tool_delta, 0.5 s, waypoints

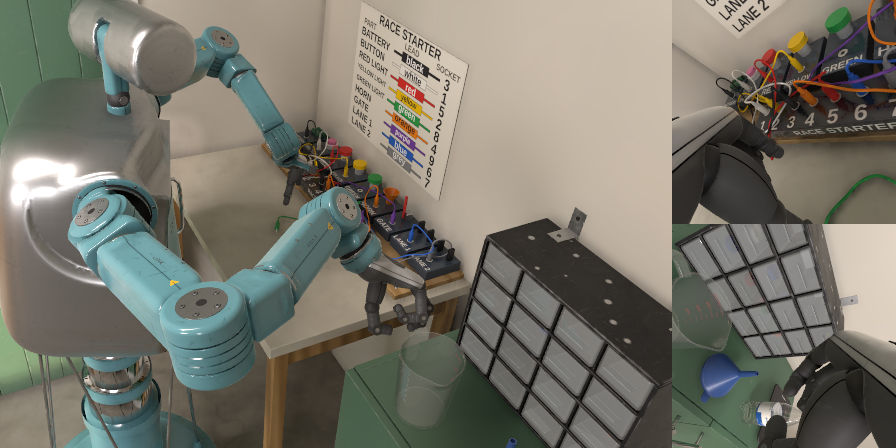R 164 697 707, 14 87 -48, 96 0 29, 12, tips 17 28 107, 17 66 108, 7 43 74. L -30 904 1419, -6 100 2, -27 0 -96, 56, tips 15 1 126, 15 -97 126, 6 -43 74. Base. Camera 994, 5 58 82, 100 -9 0

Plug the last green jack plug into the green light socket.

Rt500500500i500501500m500500500 L499500500500500501512t500508498i500495498m500500500 B500500500
